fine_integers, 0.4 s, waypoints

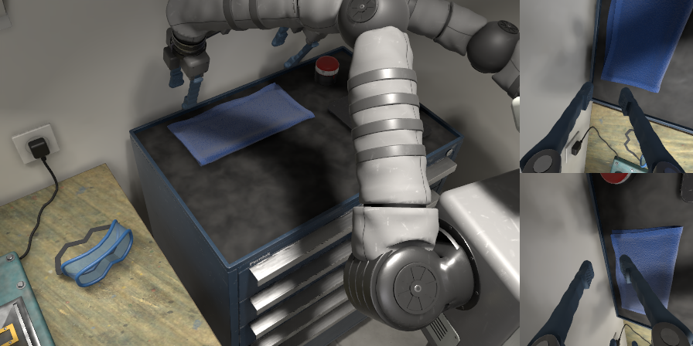R 718 103 151, 45 17 -88, -86 -19 -48, 45. L 657 373 146, 31 7 -95, -93 -20 -32, 45. Camera -208 544 847, 62 -26 -74, -36 -93 2
71814,10326,15060,-21074,16684,-3480,4543,65697,37339,14643,-22336,18088,-2938,4490

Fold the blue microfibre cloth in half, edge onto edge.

71235,10183,15559,-21117,16716,-3425,4543,64974,37164,15259,-22371,18129,-2879,4490
